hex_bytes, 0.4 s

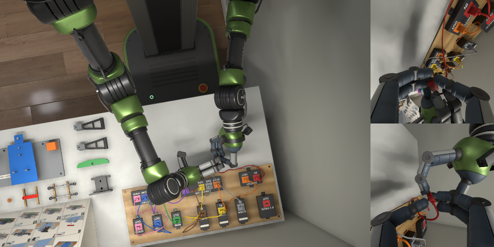R 119 1272 -27, 88 27 39, 26 -96 9, 12, tips 0 -15 129, 12 15 131, -12 14 131. L 121 1287 -20, -22 77 -60, 47 -45 -76, 4, tips 0 11 129, 12 -8 130, -12 -12 131. Base. Camera 1401, 0 100 8, 100 0 0

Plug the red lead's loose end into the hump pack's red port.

8057E87E86FB632954E69800800800800800800800800800800800800800800800FFF800800800800800800800800800800800800
